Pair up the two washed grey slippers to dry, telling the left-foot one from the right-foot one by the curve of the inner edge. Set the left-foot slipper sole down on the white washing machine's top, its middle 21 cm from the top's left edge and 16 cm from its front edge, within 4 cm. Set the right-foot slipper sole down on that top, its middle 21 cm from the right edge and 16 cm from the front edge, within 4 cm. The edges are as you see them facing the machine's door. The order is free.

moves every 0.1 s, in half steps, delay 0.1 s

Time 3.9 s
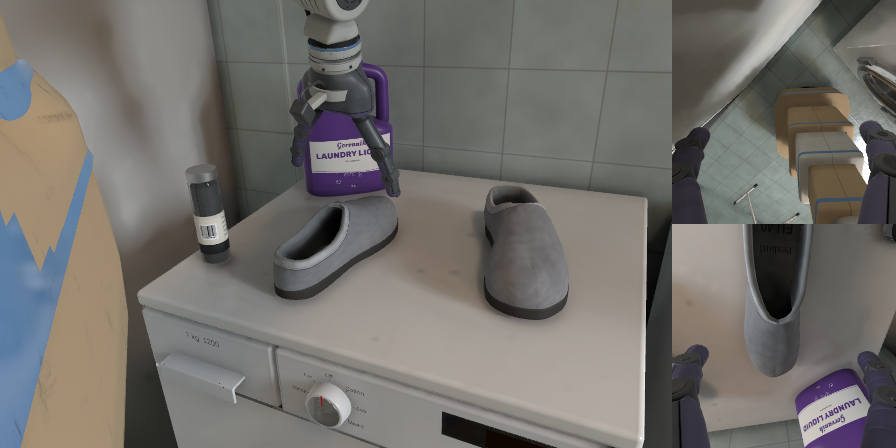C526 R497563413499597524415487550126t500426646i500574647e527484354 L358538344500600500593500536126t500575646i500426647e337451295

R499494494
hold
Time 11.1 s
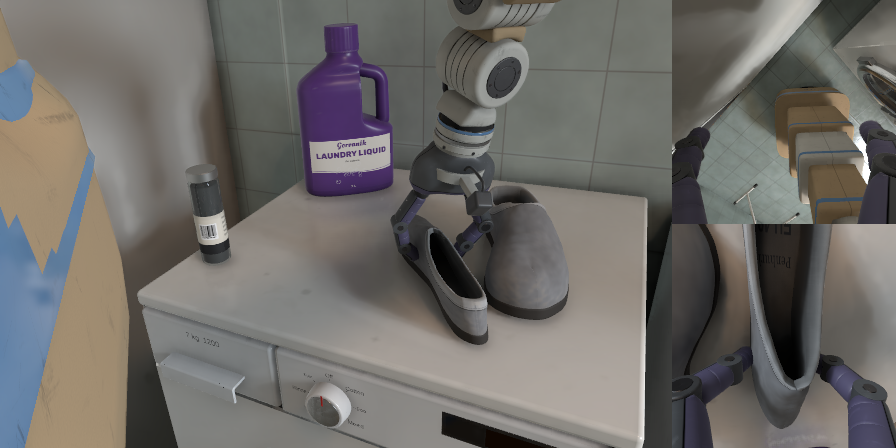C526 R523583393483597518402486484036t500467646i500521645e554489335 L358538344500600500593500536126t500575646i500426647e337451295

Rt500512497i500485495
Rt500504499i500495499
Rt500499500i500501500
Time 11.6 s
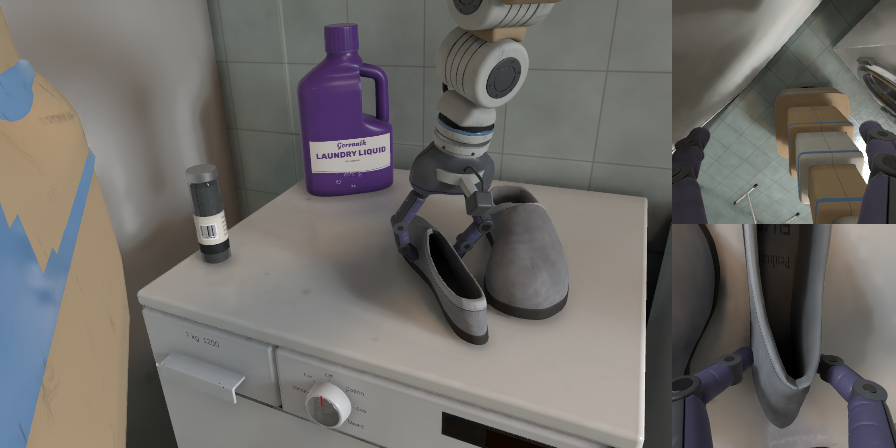C526 R523583393483597518402486484038t500467646i500522646e554489335 L358538344500600500593500536126t500575646i500426647e337451295

Rt500483500i500523500
R499498496t500476500i500532500
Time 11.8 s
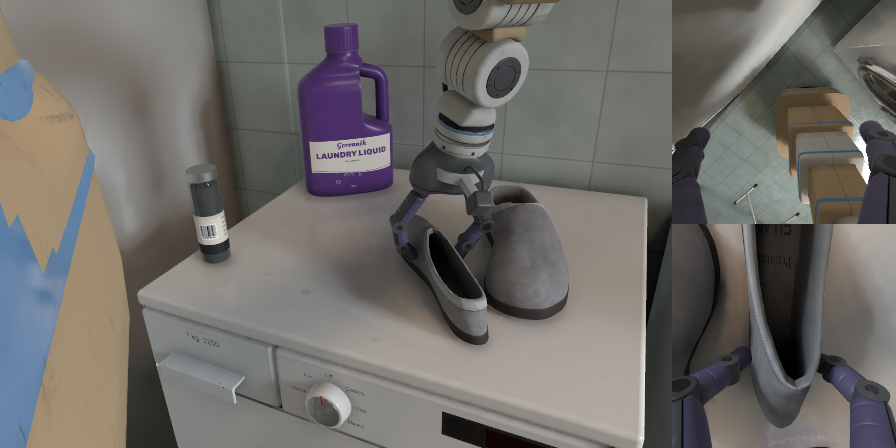C526 R523583393483597518402486484043t500464646i500524646e554489335 L358538344500600500593500536126t500575646i500426647e337451295

Rt500482500i500526500
Rt500495500i500514500
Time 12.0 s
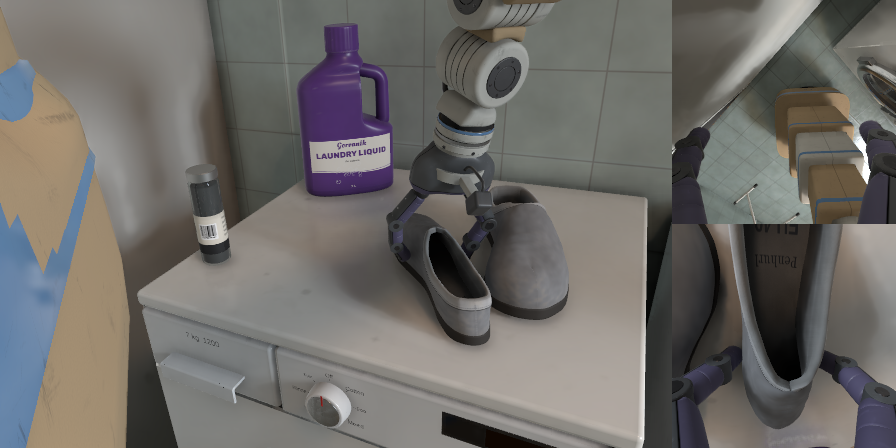C526 R523583393483597518402486484071t500451646i500539647e554489335 L358538344500600500593500536126t500575646i500426647e337451295

Rt500502500
hold
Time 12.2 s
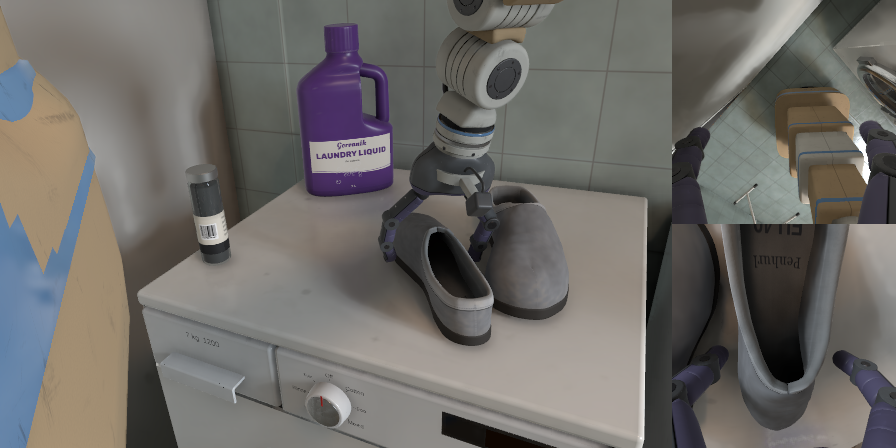C526 R523583393483597518402486484092t500443646i500552646e554489335 L358538344500600500593500536126t500575646i500426647e337451295

hold
R500494498
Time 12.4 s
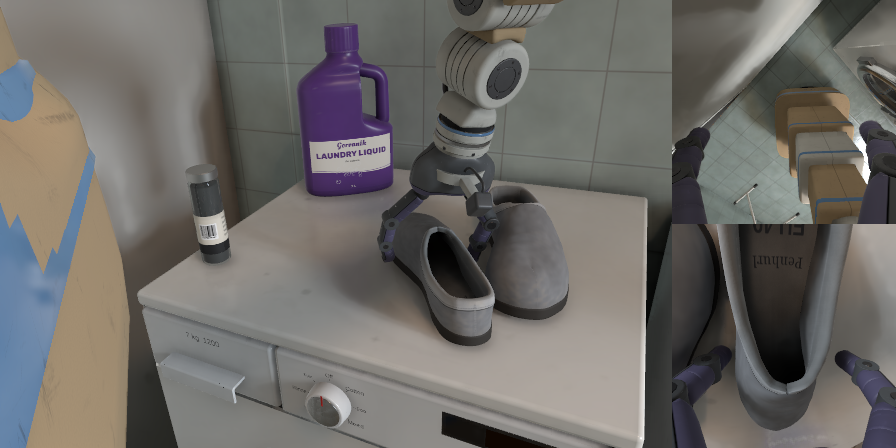C526 R523583393483597518402486484090t500446646i500553647e554489335 L358538344500600500593500536126t500575646i500426647e337451295

R500484498
R500470498
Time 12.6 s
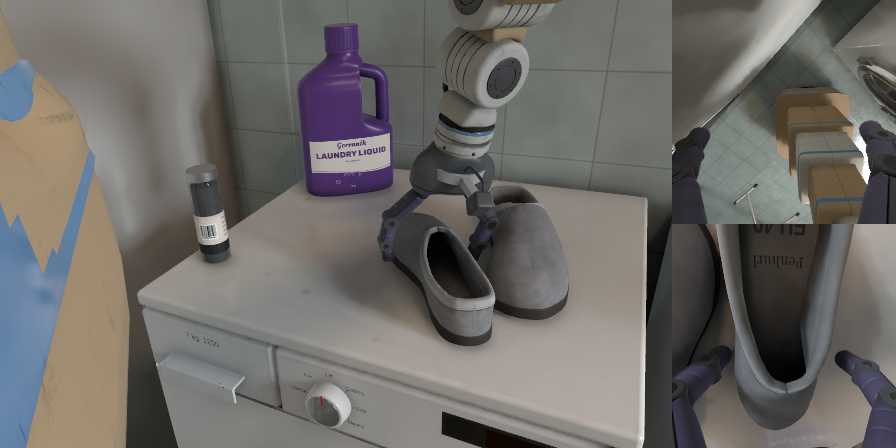C526 R524583393483597518402486484090t500446646i500553647e554489335 L358538344500600500593500536126t500575646i500426647e337451295

R501450498
R510434498500502500500
